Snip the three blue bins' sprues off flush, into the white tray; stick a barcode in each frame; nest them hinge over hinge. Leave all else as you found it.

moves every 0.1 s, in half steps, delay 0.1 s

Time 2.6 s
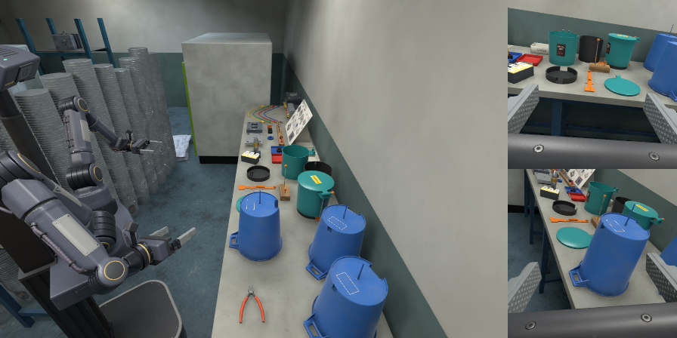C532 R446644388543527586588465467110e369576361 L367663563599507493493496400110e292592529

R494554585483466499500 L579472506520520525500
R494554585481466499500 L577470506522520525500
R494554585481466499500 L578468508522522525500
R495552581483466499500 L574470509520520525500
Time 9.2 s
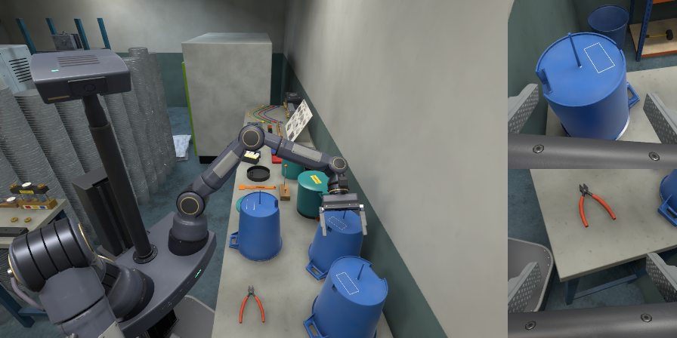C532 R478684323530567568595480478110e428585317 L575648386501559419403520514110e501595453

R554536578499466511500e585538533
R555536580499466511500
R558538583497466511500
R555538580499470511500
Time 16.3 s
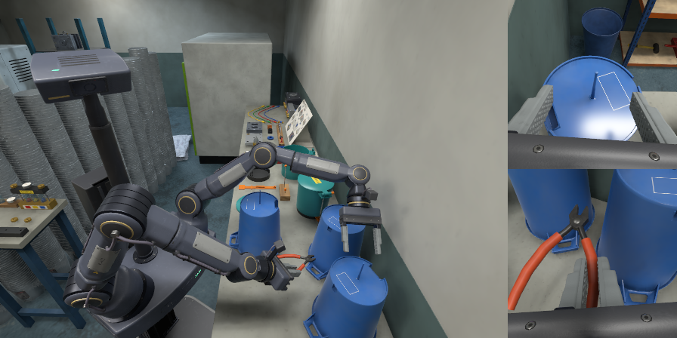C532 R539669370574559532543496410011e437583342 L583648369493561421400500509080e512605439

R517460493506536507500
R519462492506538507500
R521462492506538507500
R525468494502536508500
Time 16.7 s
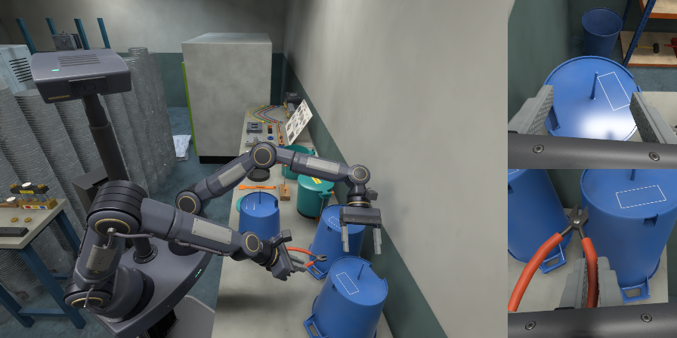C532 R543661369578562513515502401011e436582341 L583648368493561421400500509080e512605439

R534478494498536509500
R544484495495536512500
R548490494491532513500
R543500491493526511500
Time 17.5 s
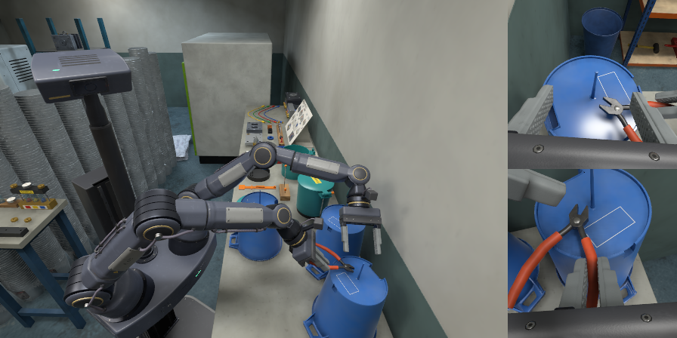C532 R559661366568571482479495402011e451593349 L583648369493561421400500509080e512604439

R499502496
hold
hold
hold
R503496495498504499500
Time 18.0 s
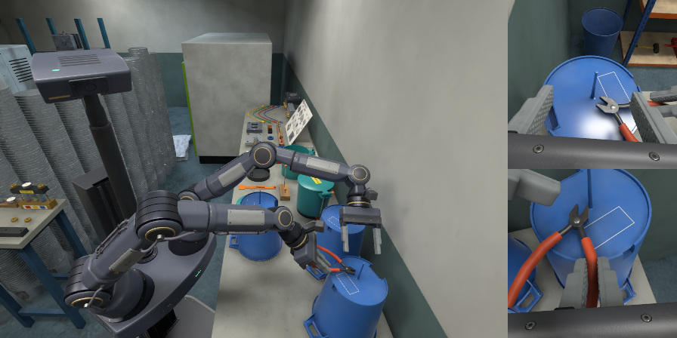C532 R560662366568571482480495402011e451593348 L583648369493561421400500509080e512604439

R507496489498506499500
R511498486498506499500
R512498484498504499500
R509498487
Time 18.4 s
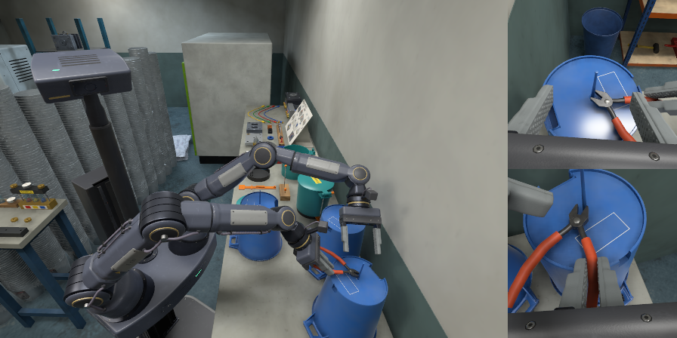C532 R562662364568570478476493403011e453595350 L583648369493561421400500509080e512604439

R508500491
R503502497
R500502500499502498500
R498502501498508501500
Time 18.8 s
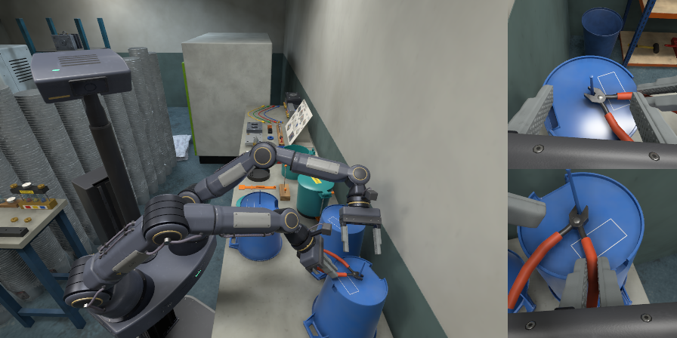C532 R564662362568570478475493403011e454596350 L583648369493561421400500509080e512604439

R497502503498510501500
R497502505500510500500
R497502503500510500500
R497502503501506502500
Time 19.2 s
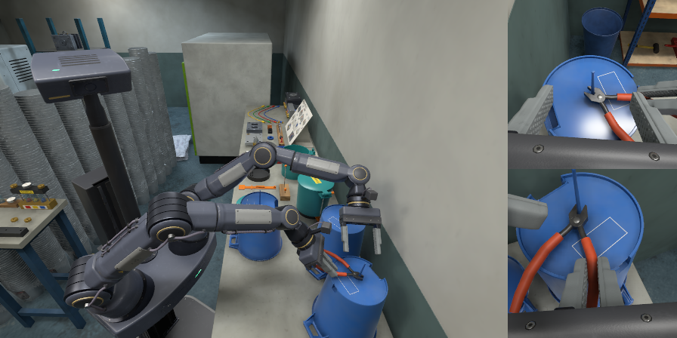C532 R564662363566569472468493406011e455597353 L583648369493561421400500509080e512605439

R496500501501502504500
R498502499501502504500
R498502499501500504513
hold
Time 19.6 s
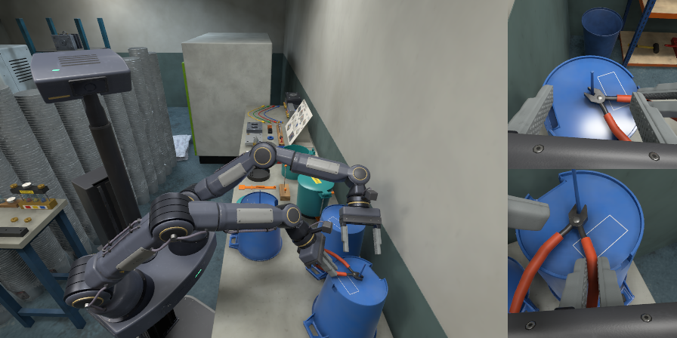C532 R564663364565571472466494406011e456598353 L583648369493561421400500509080e512604439

hold
hold
R496496499 L496498499500500500470
R496488499 L494500495
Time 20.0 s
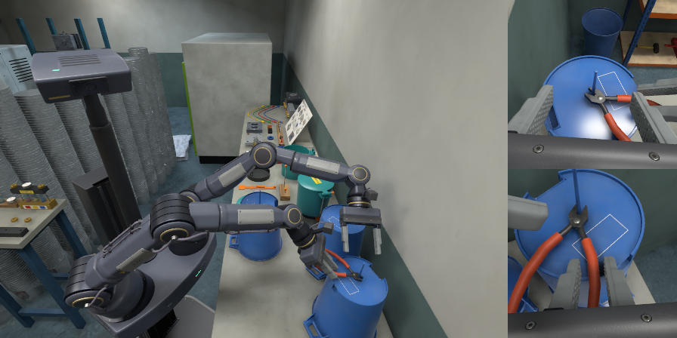C532 R564663363564572472467493406024e456599353 L583648369493561421400500509080e512604439

R496480501500502500540 L495504491
R496474501500502500540 L494510485
R495474506499504498540 L492514481
R493480512501510498540 L492514479
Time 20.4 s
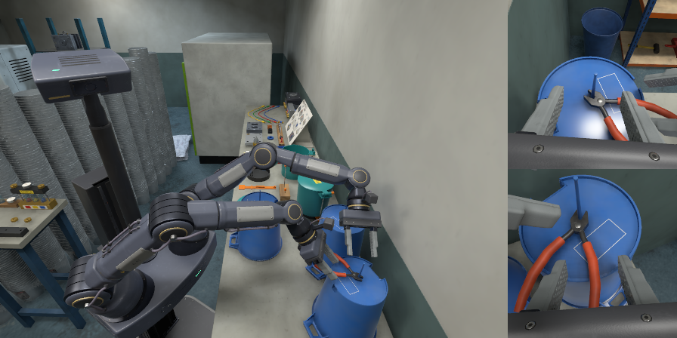C532 R564658364564571471465493407067e455598353 L582650366493561421400500509050e512605438

R490488524503514495540 L494514479
R488494531503520495529 L494514479
R485496534503522495500 L494514479500500500485
R484498532503522495500e502514548 L494514481
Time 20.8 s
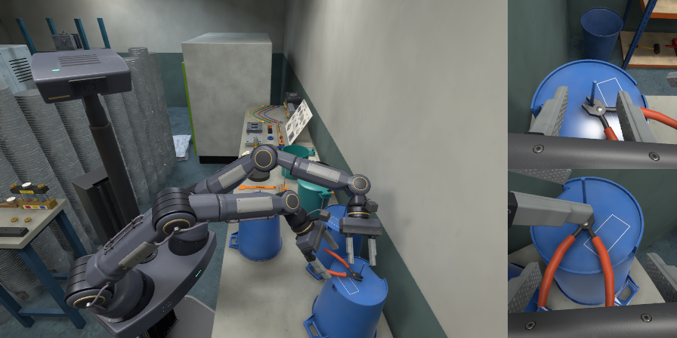C532 R562657370562570464453497412110e455599361 L582654361493561421400500509050e513606436

R486500529503520495500 L492514481500500500472
R490504522503514497500 L494508485
R493508512501508498500 L495504489
R495516504
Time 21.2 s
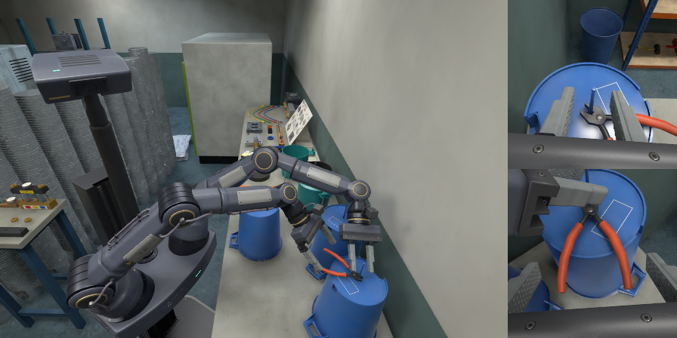C532 R560658375559569459443500418110e456601367 L581656358493561421400500509023e514607435

R494524502500502500500 L496500499500498500477
R496530499
R498530499
R498518499
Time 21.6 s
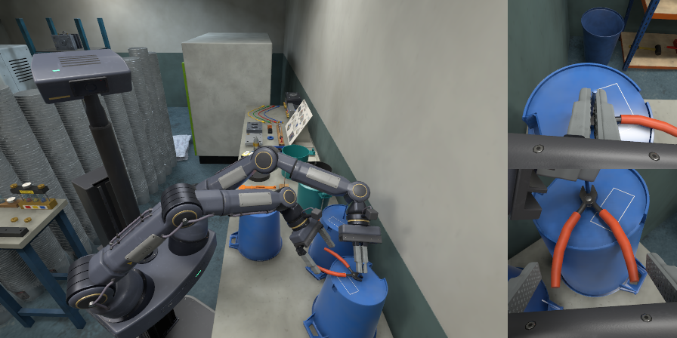C532 R560664375559569458442499418110e457603368 L581657358493561421400500508003e513607435

hold
hold
R496498499500500500460
R496498499500500500460
R496498499500500500460
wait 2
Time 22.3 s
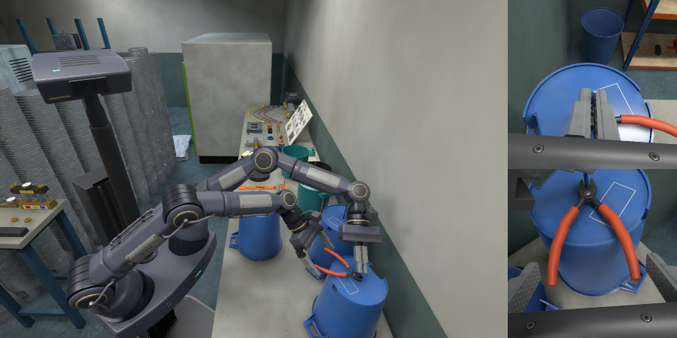C532 R560665375558569458442499418102e457603368 L581657358493561421400500508003e513607435

R498498501500500500460
R499498498499500498490
R499498496499500498490
R499498496500500500533
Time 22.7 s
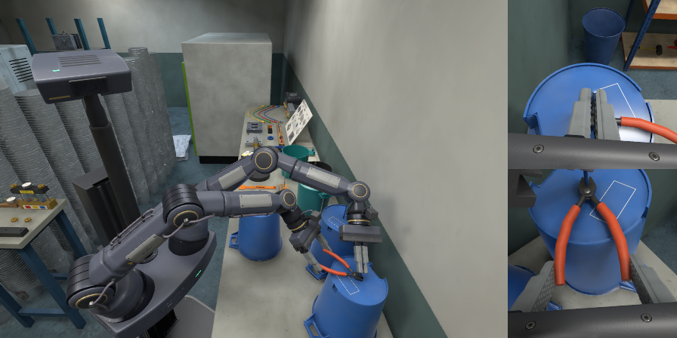C532 R560665376559569458442499418073e457603369 L582656358494561421400500508003e513607435

hold
L494496500
L494496500502502501500
R499498496
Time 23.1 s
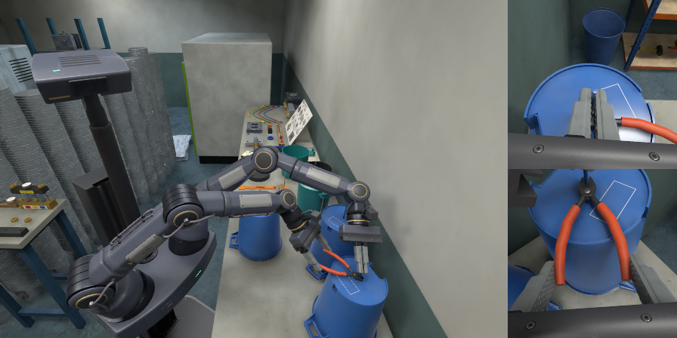C532 R560665376558569458442499418081e457603368 L581656358494561421400500508003e514607435

hold
hold
hold
hold
L496496499
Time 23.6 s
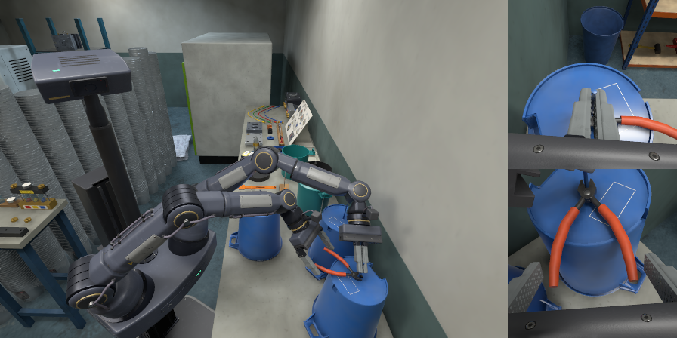C532 R560665375558569458442499418106e457603368 L581656358493562422400500509003e514607434

L496494499
L496494499
L496494499
hold
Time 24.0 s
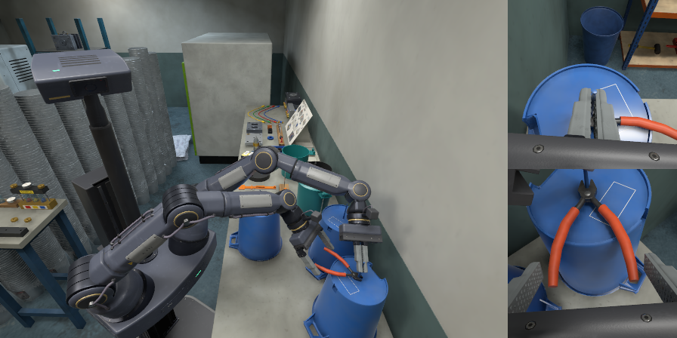C532 R560665375558569458442499418106e457603368 L581656358493562422400500509003e513606434

L498496499
hold
hold
R498486499 L496492501
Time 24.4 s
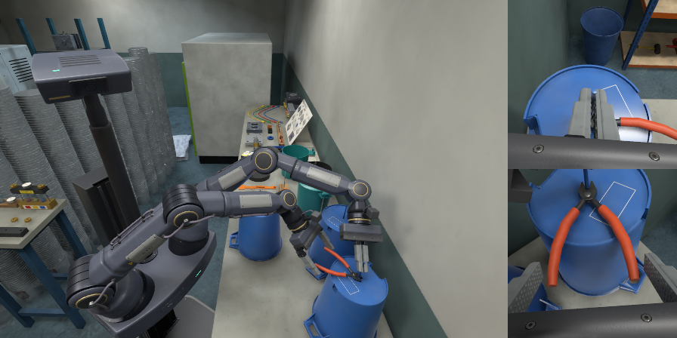C532 R560665375558569458442499418106e457603368 L581655358493562422400500509003e513607434

R498474499 L497484503
R496468499 L497472509
R495468497500498500460 L494464521
R498474494501496498460 L487458539503500503500
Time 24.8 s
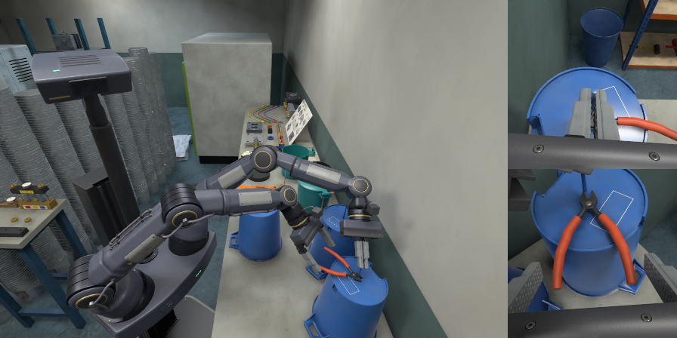C532 R560660375559569458443499418106e456602367 L581650361493562422400500509003e512605435

R502484487501492498460 L479456556506502505500
R504494478500484500500 L469456565508504506500
R507496469500476500460 L466456567508506506500
R509498462502474499460 L471464548506504507500
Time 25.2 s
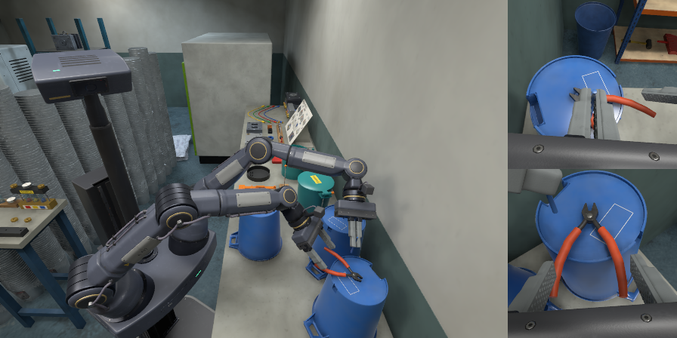C532 R562658371563569465452500412066e455598361 L576641374489565425401495511003e507598441

R509498462501472498468 L479476529504504505500
R507502469499476498500 L489490512502502501500
R505504475500482500500 L495496504
R502510485502488499500
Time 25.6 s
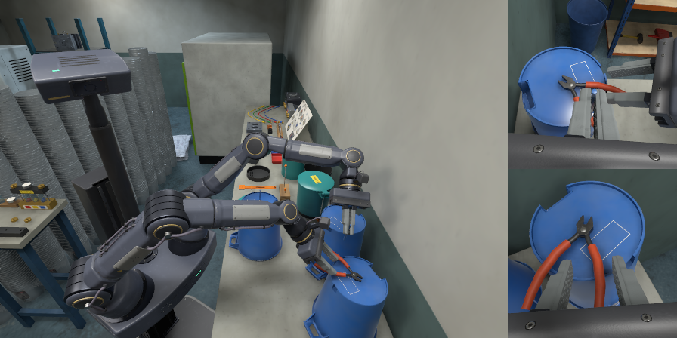C532 R564658364569569477468500405034e453596351 L573638378487566426401493512003e506597443

R500516492502494499500
R497520497500498500500
R496518499e505504509
R496512499
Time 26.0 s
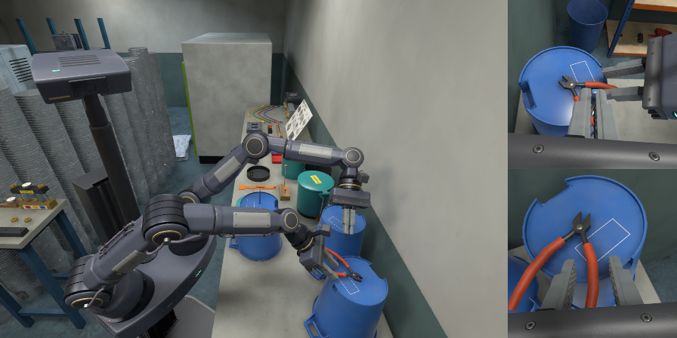C532 R565662363569569480471501404034e454596350 L574638378487566426401493512003e506597443

R496508499
hold
hold
R498504499500500500466
hold
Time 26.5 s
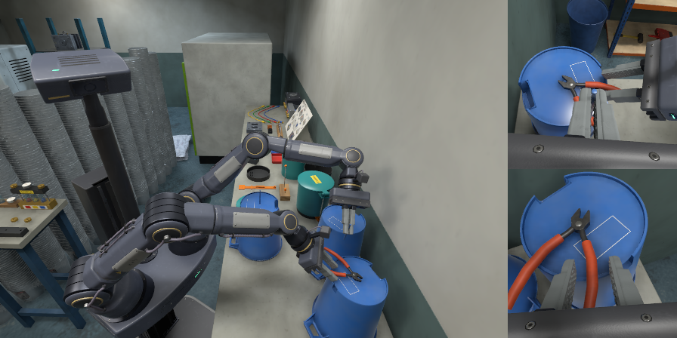C532 R564663363570569480471501404034e454596350 L573638378487566426401493512003e506597443

hold
hold
hold
hold
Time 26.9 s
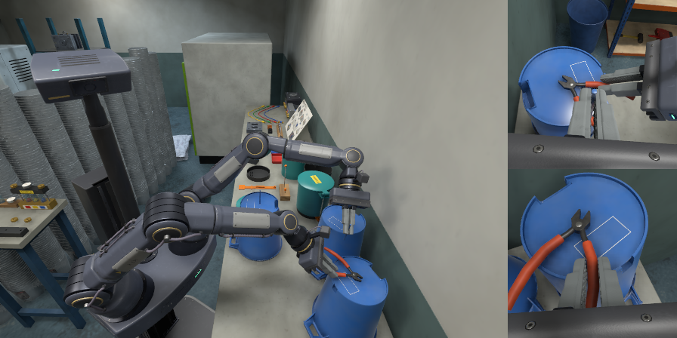C532 R565663363570568479472500404011e454596351 L573638378487566426401493512003e506597443

hold
R496502499
R496498499
R495486497
R492472494501498502500
R483458478496494499500
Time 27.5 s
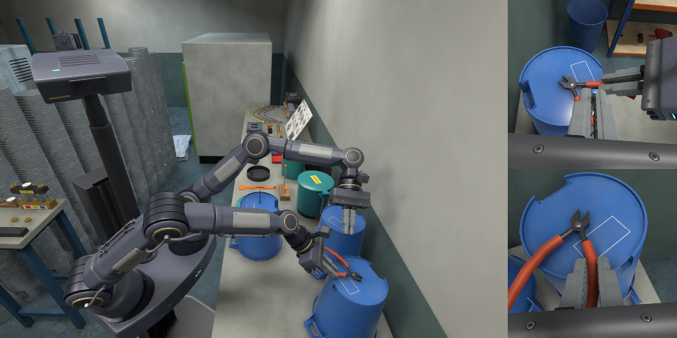C532 R564663363570569479471500404011e454596350 L574638378487566426401493512003e506597443

R471452459491490498500
R456452436489482499500
R447458420485478500500
R441468413484478501500
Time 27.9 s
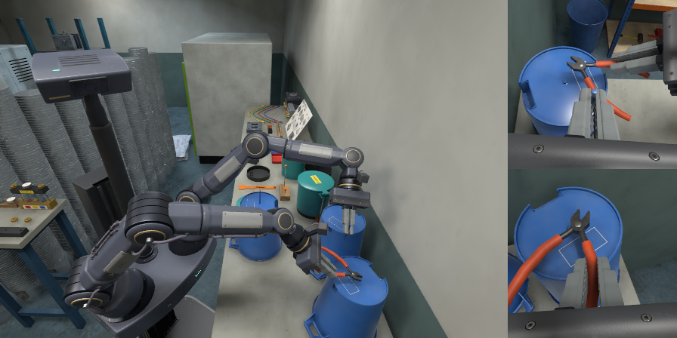C532 R559654355571568481479495402011e447589342 L574638378487566426401493512003e505597443

R444478425485480500500
R458484442487484500500
R470488461492490500500
R484494480496494501500
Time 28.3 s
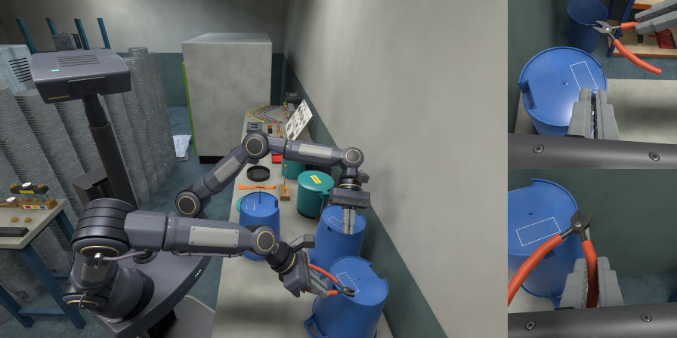C532 R548649339574566485494484401011e434583329 L573638378487566426401493512003e506597443

R492498494
R498498499
hold
hold
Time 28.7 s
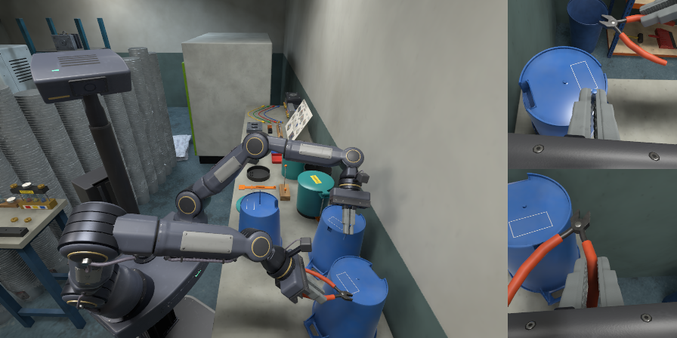C532 R547648336574566486497482402011e432582327 L574638378487566426401493512003e506597443

B498504500
B495512500
B490521500
B486528500
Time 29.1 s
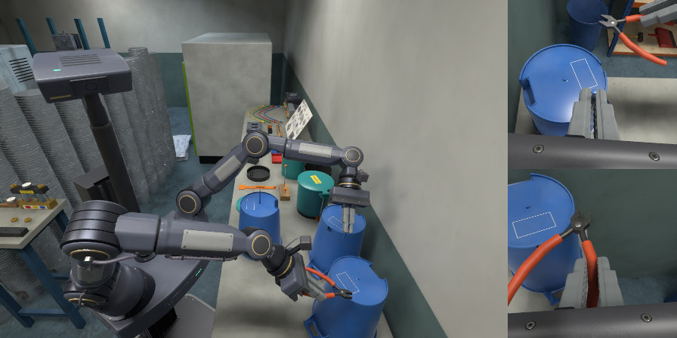C532 R547648340574566486497482402011e432582332 L574638382487567427401493512003e506597448

B483535500
B481542499
B478548499
B475553500
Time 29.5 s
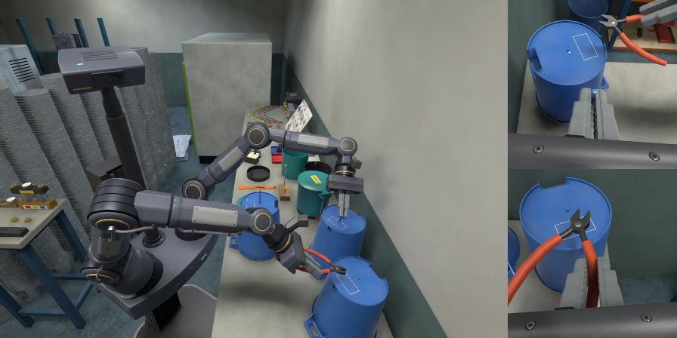C532 R548648357574566486497482402011e433582345 L575638399487566427401493512003e507597461

R497496505499500498500 B473557500
B471561500
B470563499
B470564500
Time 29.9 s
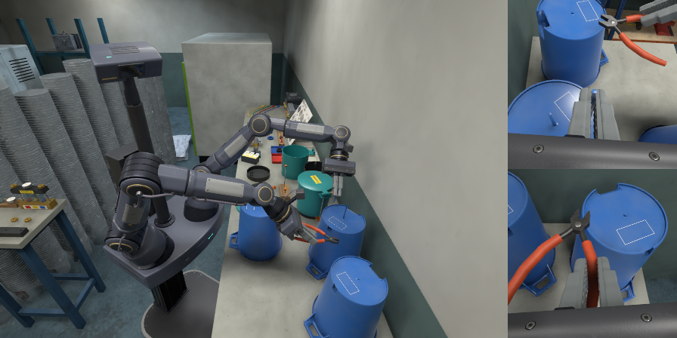C532 R551648389574566485497482402011e436582380 L578638430486566426401493512003e511597495

B470563500
B472559500
R496500493 B472559499
B474556499
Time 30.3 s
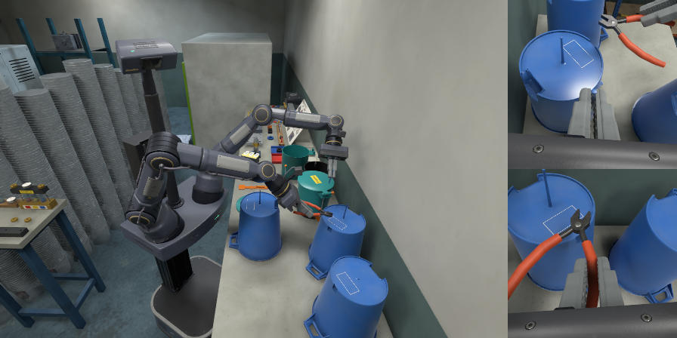C532 R554648417574566485497482402011e439582409 L581638459486566426401493512003e514597524

B476550500
B479544500
B482537500
B485531500
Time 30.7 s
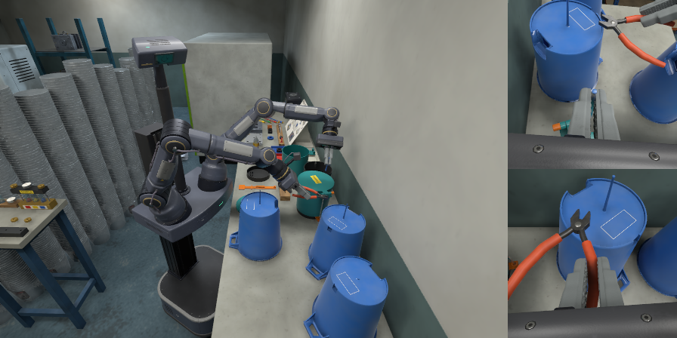C532 R556648439574566485496482402011e441582430 L583638481486566426401493512003e516597546

B489523500
B493515500
hold
hold
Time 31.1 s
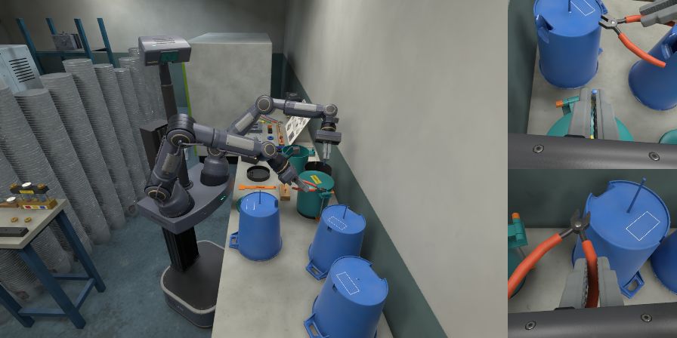C532 R557648447574566485497482402011e442582438 L584638489486566426401493512003e516597553

hold
hold
hold
hold
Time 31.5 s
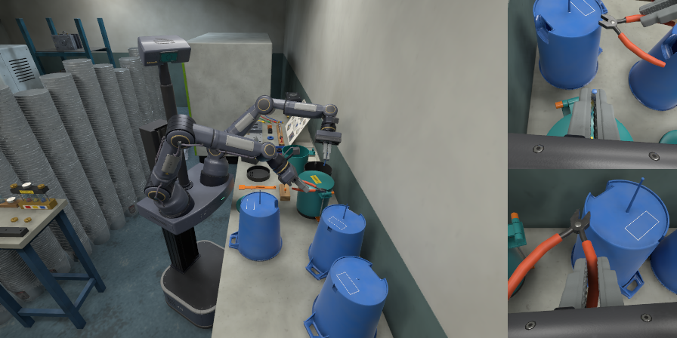C532 R557648447574566485497482402011e442582438 L584638488486566426401493512003e516597554

hold
hold
R503500489502496499500 L500496513502498499500
R510504478504492501500 L505494530502494499500
R522520462509488502500 L511494557504488501500
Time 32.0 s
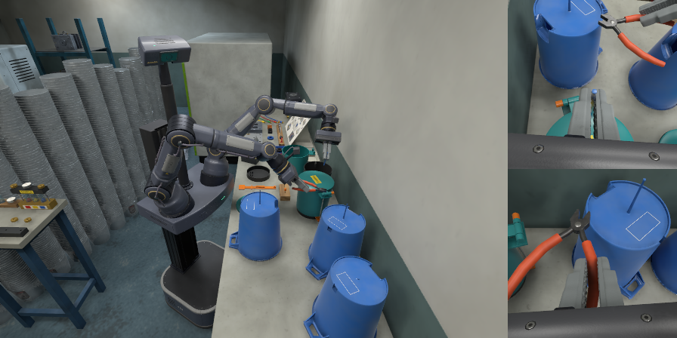C532 R557648446574566486498482402011e442583437 L584638489487567427401493512003e516597554

R529538452511488501500 L516494581507482502500
R528542440513488500500 L521494598507474502500
R522538433513490500500 L520494609507468502500
R510522428509490503500 L519494611509466502500
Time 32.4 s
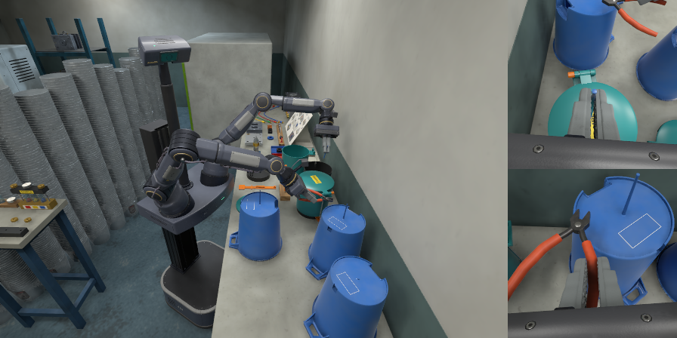C532 R564656434573568499508491401011e448595420 L589637509498570428400492495003e511593562

R505512432506490507500 L520494615509466502500
R506508450 L522496615509466502500
R508512472502498501500 L524498614509466502500
R507510489 L522496615509464503500
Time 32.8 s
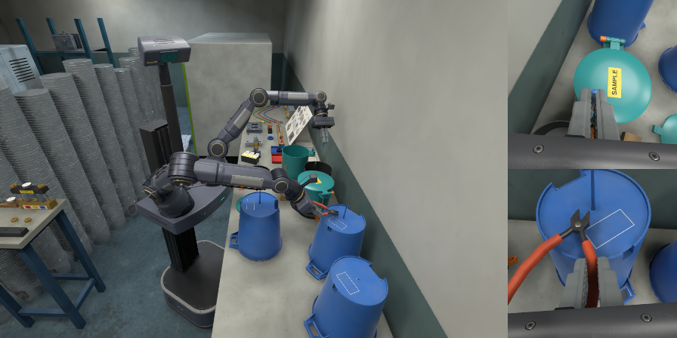C532 R567660422571570506513495401011e449604411 L594636534515574435405491469003e506591568

R503504497 L519496611509464503500
L519496611509466502500
R496498499 L519496613509466502500
L519500613509466502500
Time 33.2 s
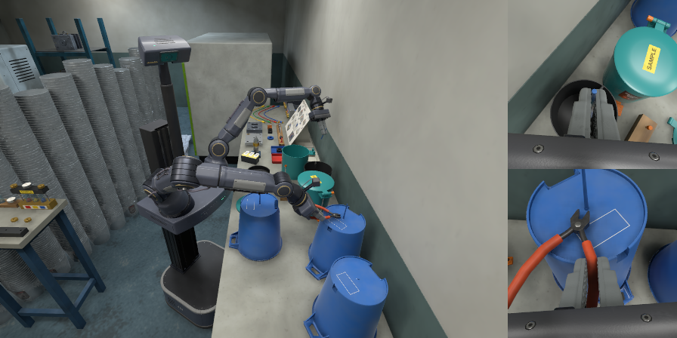C532 R568661421571571506513495401011e450605410 L599636559529579445417492444003e506591572

L517508606509468502500
L514528596507468502500
L510550591507468502500
L504570578505472503500
